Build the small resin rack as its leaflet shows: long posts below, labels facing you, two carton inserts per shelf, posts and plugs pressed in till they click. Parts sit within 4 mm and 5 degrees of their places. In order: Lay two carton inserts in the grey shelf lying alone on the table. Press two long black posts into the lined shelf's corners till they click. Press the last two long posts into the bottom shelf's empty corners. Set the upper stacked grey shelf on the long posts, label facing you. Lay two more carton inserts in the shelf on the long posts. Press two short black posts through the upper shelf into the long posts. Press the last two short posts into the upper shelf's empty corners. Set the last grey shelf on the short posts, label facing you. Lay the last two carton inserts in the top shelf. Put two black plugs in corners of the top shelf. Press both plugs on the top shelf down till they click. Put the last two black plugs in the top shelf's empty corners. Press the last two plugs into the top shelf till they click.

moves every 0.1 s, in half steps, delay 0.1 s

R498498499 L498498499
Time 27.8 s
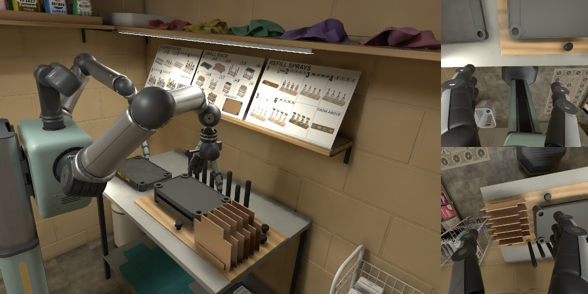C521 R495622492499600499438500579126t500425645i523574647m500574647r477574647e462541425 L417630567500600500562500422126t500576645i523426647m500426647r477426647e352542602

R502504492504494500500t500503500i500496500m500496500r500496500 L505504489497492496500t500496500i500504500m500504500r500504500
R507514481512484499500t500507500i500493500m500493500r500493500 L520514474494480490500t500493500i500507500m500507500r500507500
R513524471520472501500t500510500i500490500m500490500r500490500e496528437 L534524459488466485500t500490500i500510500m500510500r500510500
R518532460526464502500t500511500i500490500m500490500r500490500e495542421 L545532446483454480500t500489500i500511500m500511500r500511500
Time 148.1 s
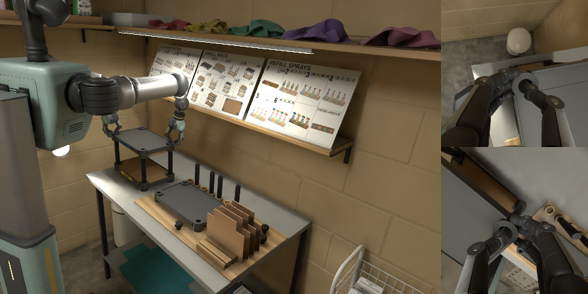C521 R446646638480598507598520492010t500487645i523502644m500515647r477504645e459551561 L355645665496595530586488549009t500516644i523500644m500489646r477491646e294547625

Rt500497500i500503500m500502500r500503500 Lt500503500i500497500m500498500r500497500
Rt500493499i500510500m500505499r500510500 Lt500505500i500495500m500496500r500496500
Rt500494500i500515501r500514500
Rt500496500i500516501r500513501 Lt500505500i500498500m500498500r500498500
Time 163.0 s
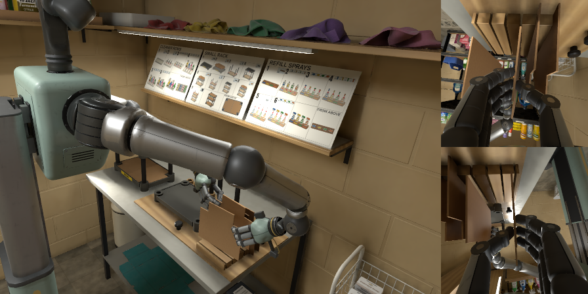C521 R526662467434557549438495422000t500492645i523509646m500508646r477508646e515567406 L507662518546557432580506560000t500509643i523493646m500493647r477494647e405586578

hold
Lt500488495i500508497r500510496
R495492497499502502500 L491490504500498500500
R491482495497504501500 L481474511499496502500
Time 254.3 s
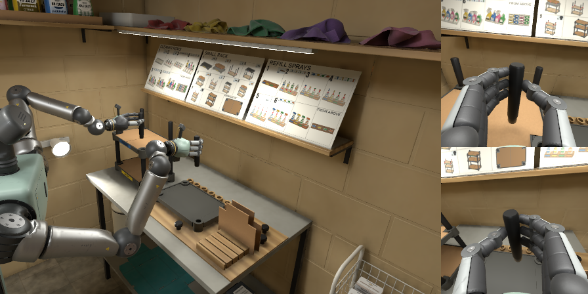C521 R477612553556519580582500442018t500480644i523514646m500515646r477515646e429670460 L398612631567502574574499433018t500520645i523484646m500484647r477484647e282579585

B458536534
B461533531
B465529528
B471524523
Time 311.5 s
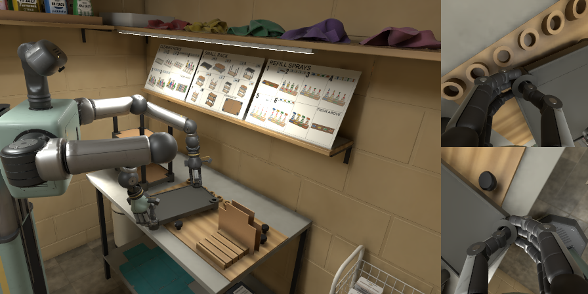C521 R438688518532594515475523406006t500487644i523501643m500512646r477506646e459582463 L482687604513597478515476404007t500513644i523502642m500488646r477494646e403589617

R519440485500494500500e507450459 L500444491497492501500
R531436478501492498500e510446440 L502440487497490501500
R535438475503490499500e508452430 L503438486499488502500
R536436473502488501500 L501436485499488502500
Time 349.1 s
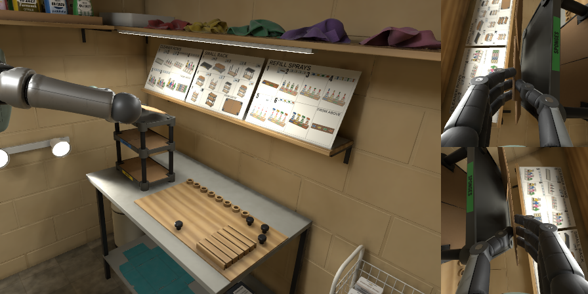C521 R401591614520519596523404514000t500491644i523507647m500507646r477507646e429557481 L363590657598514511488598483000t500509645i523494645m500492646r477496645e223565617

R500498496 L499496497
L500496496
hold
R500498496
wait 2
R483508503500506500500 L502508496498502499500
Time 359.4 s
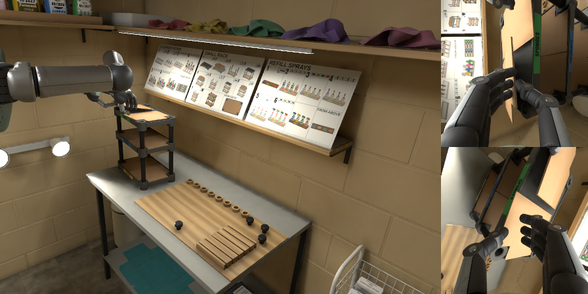C521 R393598623514581556520442579020t500480645i523518646m500518646r477518647e415540516 L364596656588544519460589478000t500508645i523494646m500492646r477492646e228560621

R477502511500502500500e483494525 L478498509499520502500
R470504523502504501500 L483498507499516502500
R469502529503506499500 L487498504500512500500
R470506528501506498500 L487498503500510500500
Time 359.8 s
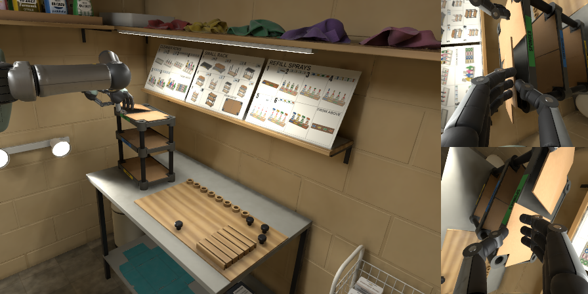C521 R387599627515581557522441578020t500480645i523518646m500518646r477518647e412539520 L360596658590544507458589484000t500508645i523494646m500492646r477492646e226558620

R478512522 L490498502502508501500
R490518515502502501500 L493498501500506500500
R503516508
R511510505
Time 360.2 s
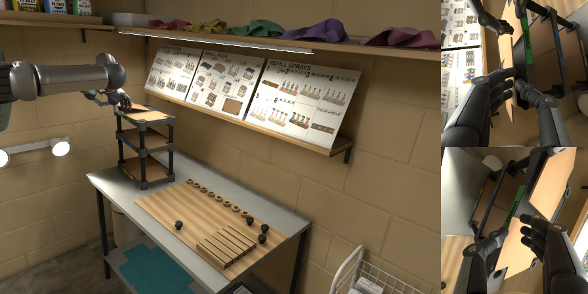C521 R383602632517581556524441577020t500480645i523518646m500518646r477518647e406540526 L358596659590543502457589486000t500508645i523494646m500492646r477492646e226557620

R512504506
R511500505
R509498505
R511498505
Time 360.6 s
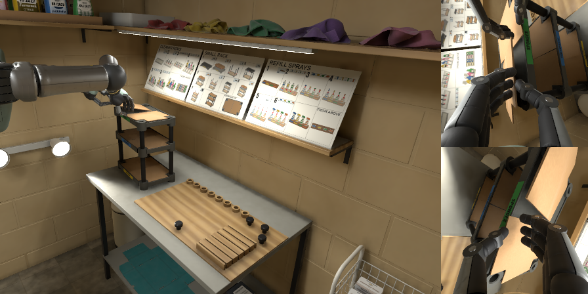C521 R386603634517581556524441577020t500480645i523518646m500518646r477518647e406541526 L358596659590543502457589486000t500508645i523494646m500492646r477492646e226557620

R511498505
R510496503
R505490491
R501482480
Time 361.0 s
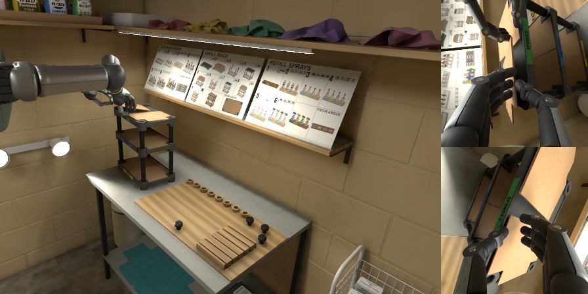C521 R388603636517581557524441577020t500480645i523518646m500518646r477518647e405541527 L358596659590543502457589486000t500508645i523494646m500492646r477492646e226557620

R508480471
R520480465
R527482464e525490477
R526484466e522488475
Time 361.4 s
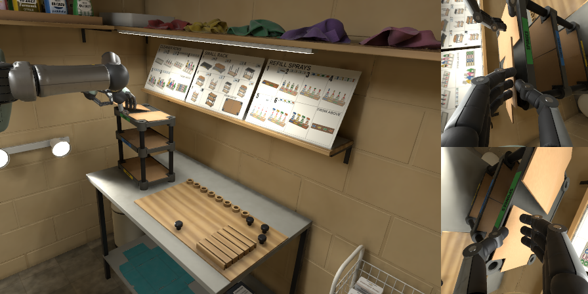C521 R391599630517581557524441577020t500480645i523518646m500518646r477518647e409540523 L358596659590543502457589486000t500508645i523494646m500492646r477492646e226557620

R516488477
hold
hold
hold
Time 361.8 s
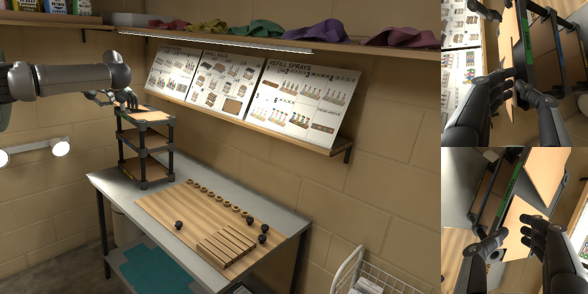C521 R393598626517581557524441577020t500480645i523518646m500518646r477518647e413538519 L358596659590543502457589486000t500508645i523494646m500492646r477492646e226557620

L506498488501502503500
L515498479
L519502476503502504500
L518510482504504506500
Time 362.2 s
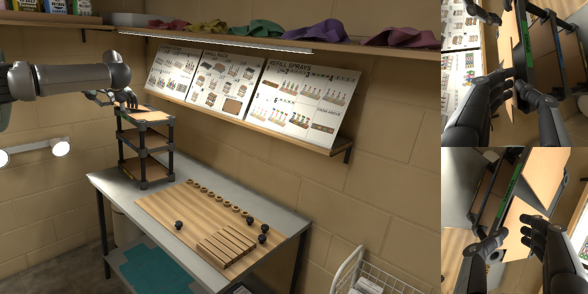C521 R393598627517581557524441577020t500480645i523518646m500518646r477518647e413538519 L360596657590544502456589487000t500508645i523494646m500492646r477492646e227558621

L514520494504504511500e530498511
L510528503505504516500i500509496m500506498e536494514
L511530505507504517500e538496513
L509526505506502514500
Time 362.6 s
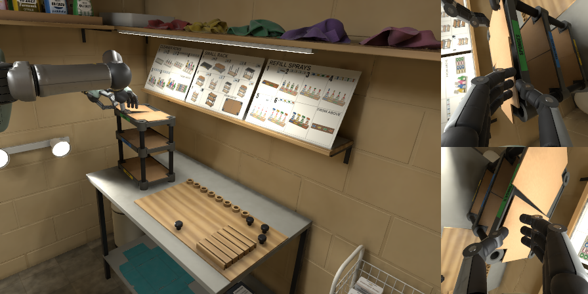C521 R393598626517581557524441577020t500480645i523518646m500518646r477518647e412538519 L363601657586552501449585492000t500510645i523493646m500492646r477492646e232557622

L508520502504502513500
L504516500504500511500
L503508499503500508500
Li500508497m500504499r500507497
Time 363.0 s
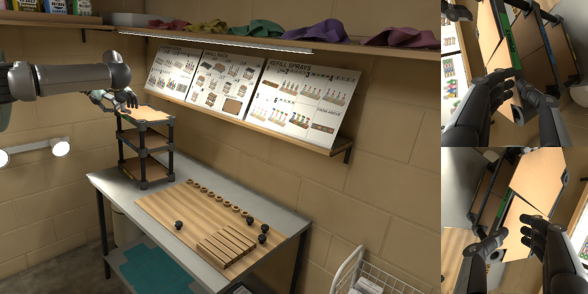C521 R393598626517581557524441577020t500480645i523518646m500518646r477518647e412538519 L364606658582558502442582495002t500512646i523493646m500492646r477492646e236557624

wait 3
Lt500485493i500506498m500503499r500506498
Lt500495498i500502500m500501500r500502500
Lt500501500i500499500m500499500r500499500
hold
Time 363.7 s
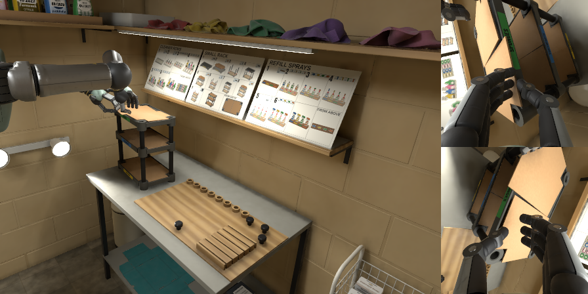C521 R393598626517581557524441577020t500480645i523518646m500518646r477518647e412538519 L364606658581559502442581495003t500512647i523493646m500492647r477491646e237557624

L502498496t500501500i500499500m500499500r500498500
Li500498500m500498500
Lt500503499i500496500m500496500r500496500
Lt500507498i500493500m500492500r500492500
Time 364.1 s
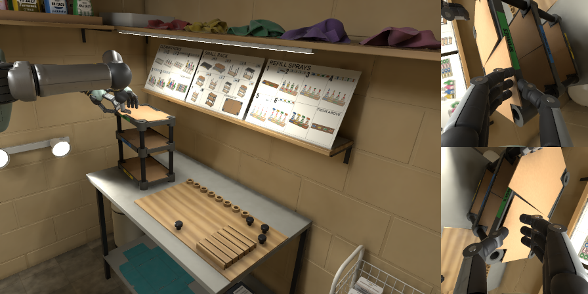C521 R393598627517581557524441577020t500480645i523518646m500518646r477518647e412538519 L364606658581559502441581495006t500514647i523492646m500490647r477489646e237557624

Lt500507498i500491500m500491500r500490500
Lt500505499m500494500r500493501
Lr500497500
Lt500500499r500501500
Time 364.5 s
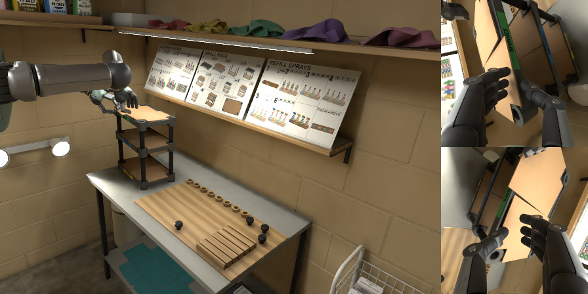C521 R393598626517581557524441577020t500480645i523518646m500518646r477518647e413538519 L364606658581559502441581495020t500520645i523484646m500482646r477481646e237557624

L498498495
L496498487501500503500t500499500
L492496480504500506500
L497488476504498513500
L503478477503498521500
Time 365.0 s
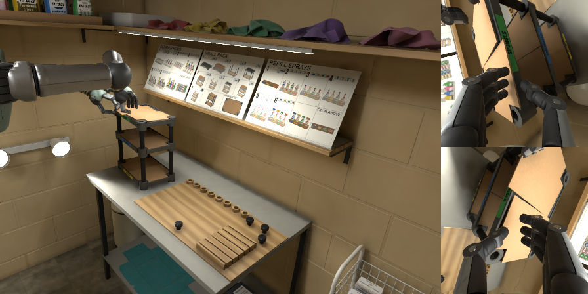C521 R393598627517581557524441577020t500480645i523518646m500518646r477518647e413538519 L363606656579561502439579496020t500520645i523482646m500482647r477482646e237556624

L512478486500500527500
L517484493499500529500
L518490500499500529500
L516494504499500524500
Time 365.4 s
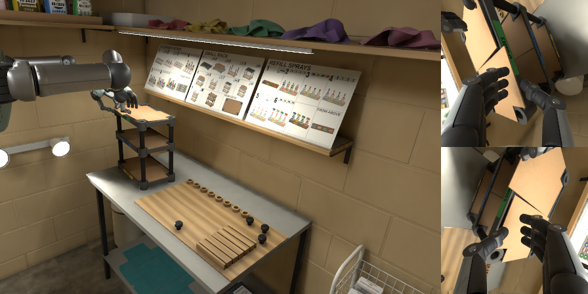C521 R393598626517581557524441577020t500480645i523518646m500518646r477518647e413538519 L365603653567574503426567496020t500519645i523482646m500482647r477482646e246551627

L513496505500500513500
L510498503
L507498504
L509496505
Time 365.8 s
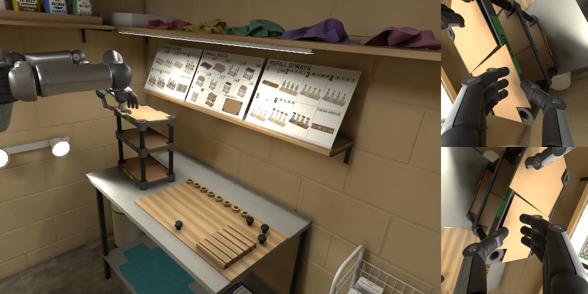C521 R393598627517581557524441577020t500480645i523518646m500518646r477518647e412538519 L368603655558581503419559495020t500519645i523482646m500482647r477482646e256547628

L513496505
L515498505
L513498505
L512496504
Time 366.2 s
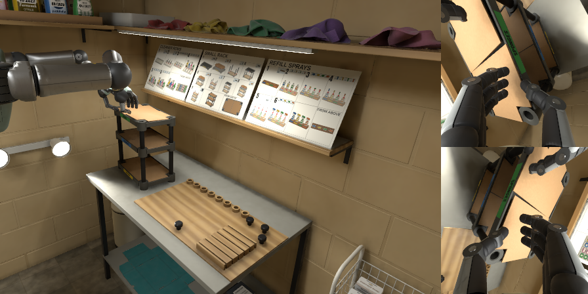C521 R393598627517581557524441577020t500480645i523518646m500518646r477518647e412538519 L370603657558581503419558495021t500520645i523482646m500482647r477482646e259547628

L504488500
L496480494
L496472494t500497499
L496470498t500499499
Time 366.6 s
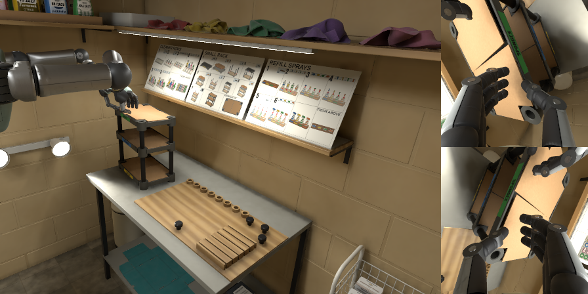C521 R393598627517581557524441577020t500480645i523518646m500518646r477518647e412538519 L371601657558581503419558496021t500521645i523482646m500482647r477482646e260546628

L497480496
L497492496
hold
hold
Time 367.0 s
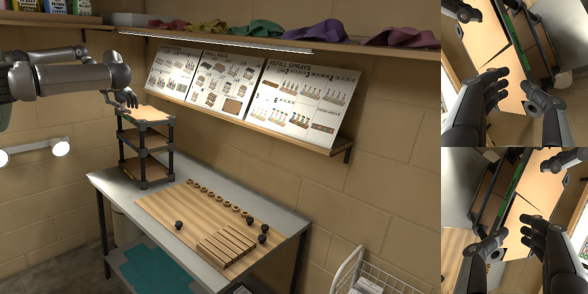C521 R393598626517581557524441577020t500480645i523518646m500518646r477518647e412538519 L370597657558581503419559496020t500519645i523482646m500482647r477482646e260545628

R489514504500502500500 L491510500
R482526509 L483522503498500499500
R487526509498502499500 L487524503
R496516507 L497516501
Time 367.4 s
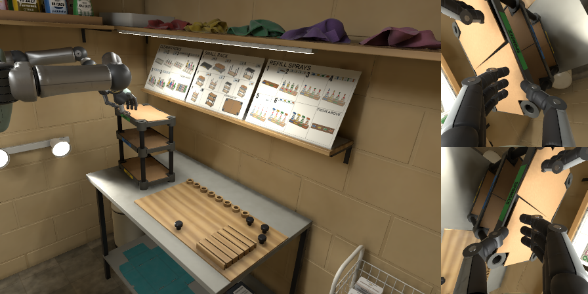C521 R391601628517581556524441577020t500480645i523518646m500518646r477518647e411540521 L369600658559581502419559495020t500519645i523482646m500482647r477482646e258546628

R500508504 L504508500
R502500505 L508500497
R499498506 L508498497
R496498507 L506496501
